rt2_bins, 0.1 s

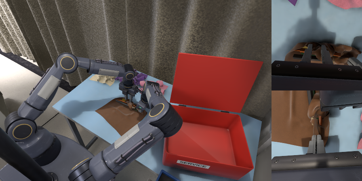R 540 -129 38, 0 26 -97, 100 0 0, 1. L 574 -18 40, 0 2 -100, 0 -100 -2, 24. Base. Camera -18 -448 868, 59 37 -72, 54 -84 0

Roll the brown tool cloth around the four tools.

0 128 128 128 128 128 128 255 128 128 129 127 128 128 200 128 128 128
